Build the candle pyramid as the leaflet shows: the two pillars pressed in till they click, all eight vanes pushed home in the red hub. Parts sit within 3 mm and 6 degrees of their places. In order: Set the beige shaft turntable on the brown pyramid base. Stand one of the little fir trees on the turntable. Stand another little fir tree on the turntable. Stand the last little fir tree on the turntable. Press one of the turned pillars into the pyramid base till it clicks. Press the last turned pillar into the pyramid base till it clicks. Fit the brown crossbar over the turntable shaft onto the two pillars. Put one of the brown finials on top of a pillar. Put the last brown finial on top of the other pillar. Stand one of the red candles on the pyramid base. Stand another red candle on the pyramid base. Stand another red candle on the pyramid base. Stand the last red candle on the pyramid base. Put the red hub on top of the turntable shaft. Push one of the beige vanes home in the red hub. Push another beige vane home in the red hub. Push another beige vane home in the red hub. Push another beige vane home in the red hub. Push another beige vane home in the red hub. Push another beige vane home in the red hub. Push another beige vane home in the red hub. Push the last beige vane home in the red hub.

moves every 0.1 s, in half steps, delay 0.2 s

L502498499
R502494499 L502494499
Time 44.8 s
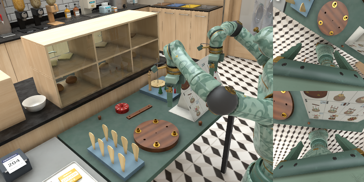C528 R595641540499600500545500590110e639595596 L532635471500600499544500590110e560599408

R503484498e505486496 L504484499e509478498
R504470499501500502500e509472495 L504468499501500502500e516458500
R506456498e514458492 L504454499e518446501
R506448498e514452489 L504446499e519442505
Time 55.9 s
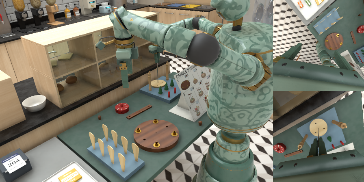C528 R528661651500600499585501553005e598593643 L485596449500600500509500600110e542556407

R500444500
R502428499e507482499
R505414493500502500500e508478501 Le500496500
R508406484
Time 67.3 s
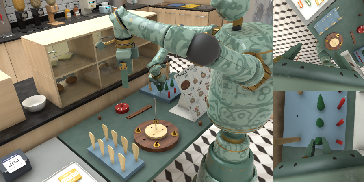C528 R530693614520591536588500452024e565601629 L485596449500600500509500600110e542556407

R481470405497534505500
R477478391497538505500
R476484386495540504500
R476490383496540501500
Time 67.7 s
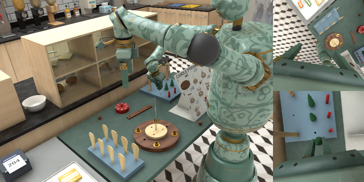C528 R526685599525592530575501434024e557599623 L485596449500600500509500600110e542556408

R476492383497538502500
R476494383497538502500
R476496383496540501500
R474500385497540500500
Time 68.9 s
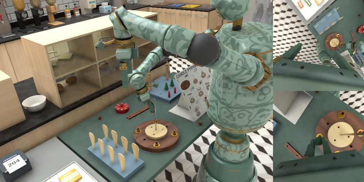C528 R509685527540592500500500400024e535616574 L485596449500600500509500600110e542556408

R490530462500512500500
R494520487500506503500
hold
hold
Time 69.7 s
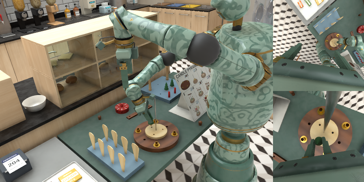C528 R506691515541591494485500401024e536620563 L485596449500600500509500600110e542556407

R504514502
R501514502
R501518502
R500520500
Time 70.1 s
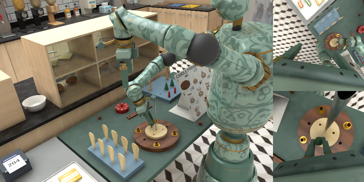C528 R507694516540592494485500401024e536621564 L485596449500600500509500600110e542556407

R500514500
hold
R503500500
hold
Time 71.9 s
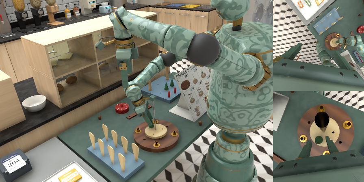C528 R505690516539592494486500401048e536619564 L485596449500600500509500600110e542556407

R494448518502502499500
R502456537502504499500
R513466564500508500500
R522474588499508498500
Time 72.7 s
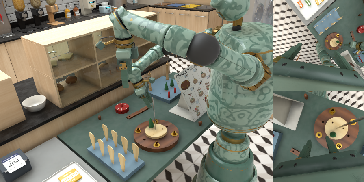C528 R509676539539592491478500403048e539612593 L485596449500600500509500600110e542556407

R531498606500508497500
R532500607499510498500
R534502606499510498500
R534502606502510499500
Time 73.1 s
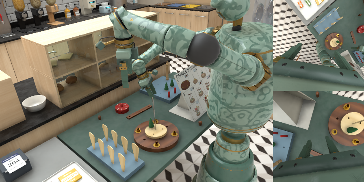C528 R515675558539592489472500404048e546611607 L485596449500600500509500600110e542556407

R532504605502508499500
R532504605502508499500
R534506603500508497500
R534506606499510498500
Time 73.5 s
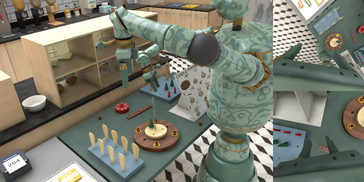C528 R522676580538592486466500406048e558608623 L485596449500600500509500600110e542556407

R534508603500510500500
R535512605502510499500
R534514603502508499500
R534516601502508499500
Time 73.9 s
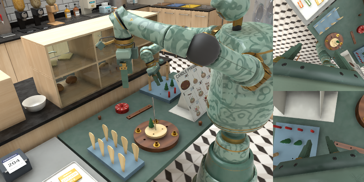C528 R529677601537591483459499409048e572606633 L485596449500600500509500600110e542556407

R534520593502508499500
R532526582502508499500
R523528558
R516528533500502500500
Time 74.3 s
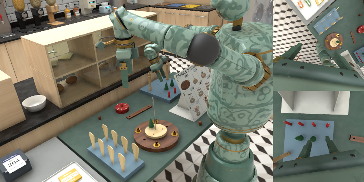C528 R536681622537591481454500411048e582605637 L485596449500600500509500600110e542556407

R507516512
hold
hold
hold
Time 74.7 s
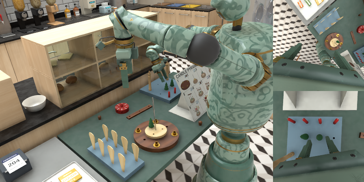C528 R539686628537591480452500412048e584607638 L485596449500600500509500600110e542556407

hold
R503510500
R506522498
R507532497
R509538495
R509540495
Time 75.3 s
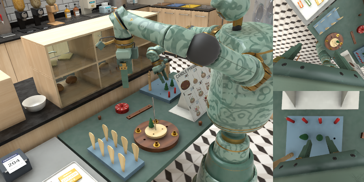C528 R540689628537591480452500412048e584607638 L485596449500600500509500600110e542556407

R509540495
R507536497
R506528498
R504514499
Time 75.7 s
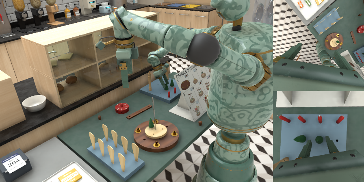C528 R542698627537591480452500412048e583612637 L485596449500600500509500600110e542556407

R502504499
hold
hold
R500498500500500500460
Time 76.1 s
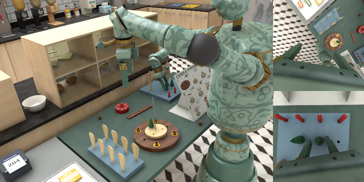C528 R542700627537591480452500412048e583613636 L485596449500600500509500600110e542556407

R500498500500500500460
R502498499500500500460
R503500500500500500490
R501500502500500500490
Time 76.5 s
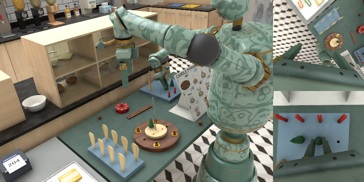C528 R542700627537591480452500412024e583613636 L485596449500600500509500600110e542556407

R500500500500500500490
hold
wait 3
R500488500
R501474502
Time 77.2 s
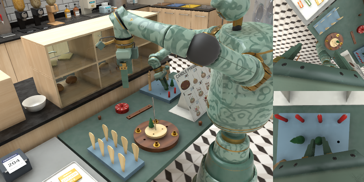C528 R542700627537591480452500412024e583613636 L485596449500600500509500600110e542556407

R501460502
R499450496
R486442486
R470438472
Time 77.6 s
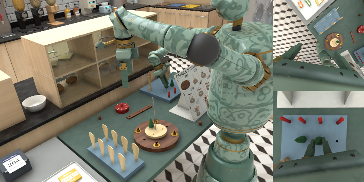C528 R542694627536591480452500412024e584611637 L485596449500600500509500600110e542556407

R451438452500498500500
R439442433
R433446423500498500500
R434452417499498498500
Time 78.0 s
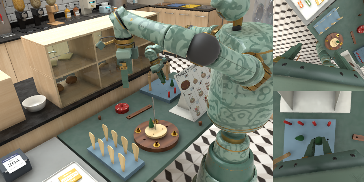C528 R534682619536591480453500412024e582607637 L485596449500600500509500600110e542556408

R434458412499498498500
R436462408500498500500
R441468404
R444472401500498500500
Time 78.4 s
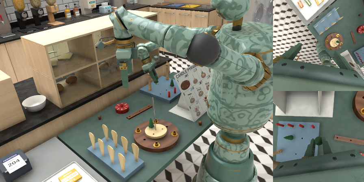C528 R519672600537591481454500411024e565605628 L485596449500600500509500600110e542556408

R450478399500496500500
R453482397
R456486394500498503500
R459490392
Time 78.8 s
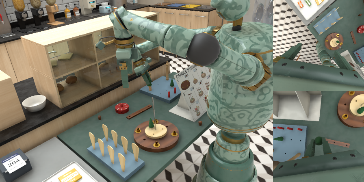C528 R509667581538591482456501410024e554605619 L485596449500600500509500600110e542556408

R467496388498498501500
R471502387
R477508385498498501500
R483514386500498503500
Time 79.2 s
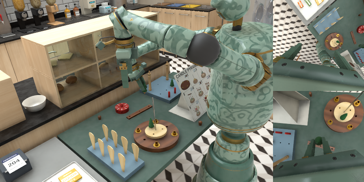C528 R500666559538591483457501410024e543606604 L485596449500600500509500600110e542556408

R491520387
R497526387500498500500
R505532388500498500500
R512538390
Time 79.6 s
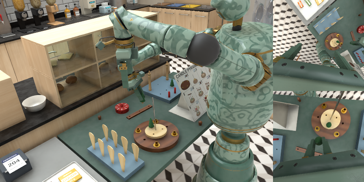C528 R497669535538591483458500409024e536609586 L485596449500600500509500600110e542556408

R522548396500498503500
R531554404
R538560419
R542560433
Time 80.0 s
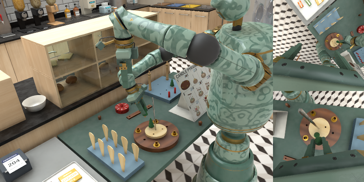C528 R499678513538591484460501408024e534614566 L485596449500600500509500600110e542556408

R538550454
R530536473
R517520489
hold
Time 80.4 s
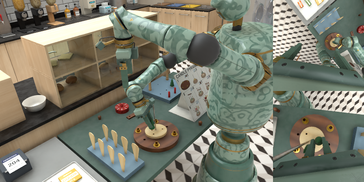C528 R507689500538591484460501408024e537621557 L485596449500600500509500600110e542556408

hold
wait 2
R498498504495498497500
R496500508489498493500
R498500507491500495500
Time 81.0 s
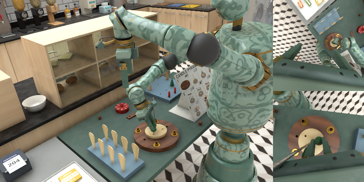C528 R508691499538591484460500408024e537623557 L485596449500600500509500600110e542556407

R500500503496500498500
hold
hold
R502504499
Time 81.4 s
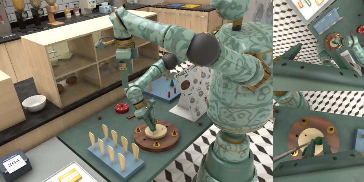C528 R507691500541589479461497408024e538624557 L485596449500600500509500600110e542556407

R503508500
R503510500
R502512499
R502518499
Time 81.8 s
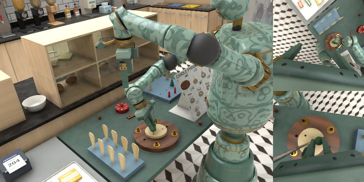C528 R508692500541589480461497408024e538625557 L485596449500600500509500600110e542556407

R502520499
R502514499
hold
R501500502
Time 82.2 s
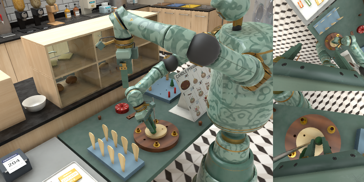C528 R508695500541589480461497408024e539626555 L485596449500600500509500600110e542556407

hold
R500500500500500500513
hold
hold
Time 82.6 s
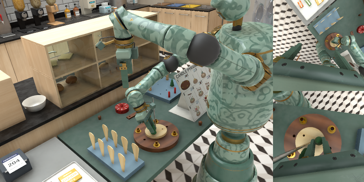C528 R508696500541589480461497408024e539626555 L485596449500600500509500600110e542556407

R501498502
hold
hold
hold
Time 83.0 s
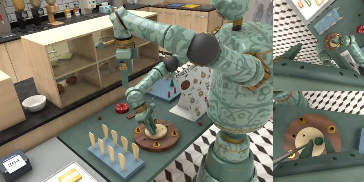C528 R508696500541589480461497408036e539626554 L485596449500600500509500600110e542556407

R498490501
R495478504
R494466505
R492458506
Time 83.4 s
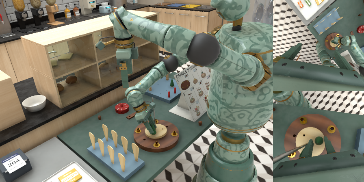C528 R507694500541589480461497408037e538625555 L485596449500600500509500600110e542556407

R489450506
R488446510
R487450526
R489458547
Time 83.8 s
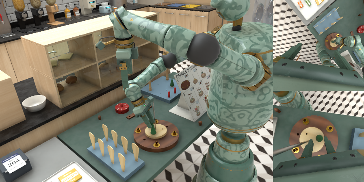C528 R505684502540589480461497408037e536620559 L485596449500600500509500600110e542556407

R493468575
R498476597500498500500e503492590
R503484610500494500500
R506488613501486502500
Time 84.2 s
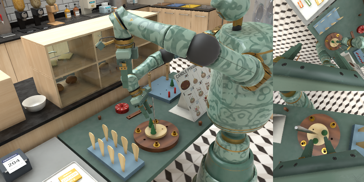C528 R504678513540589480461497408037e535617568 L485596449500600500509500600110e542556407

R512492614502480503500
R516494613501476504500
R520498615501476504500
R523498615502474503500
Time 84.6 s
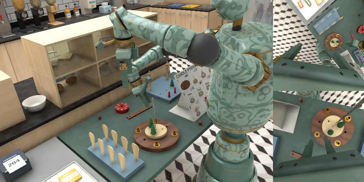C528 R505675536540590484471496405037e537614587 L485596449500600500509500600110e542556407

R526500612502474503500
R529500613501474502500
R533502612501474502500
R535502611501474502500
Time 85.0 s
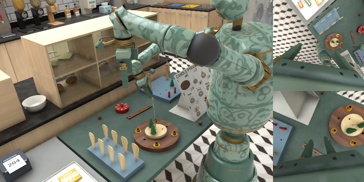C528 R511675562540592493490496401037e545608607 L485596449500600500509500600110e542556407

R538502608503476500500
R539504607503476500500
R542506607503474500500
R545506607503474500500
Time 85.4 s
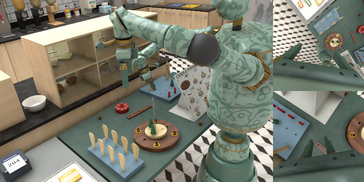C528 R519676585539592500508497400037e555604620 L485596449500600500509500600110e542556407

R548506605503474500500
R550508601503474500500
R554510600503474498500
R559510599503476498500
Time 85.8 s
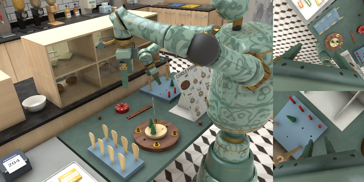C528 R528677604538592508524498403037e564601628 L485596449500600500509500600110e542556407

R560512598503476498500
R562516594503476498500
R560520585503476498500
R555522572503480498500
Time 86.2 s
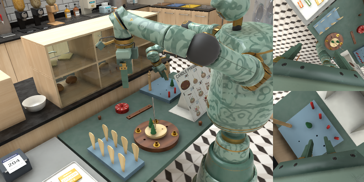C528 R542680626537591517543499410037e582599638 L485596449500600500509500600110e542556407

R543524550502486499500
R529524530
R514514514
hold
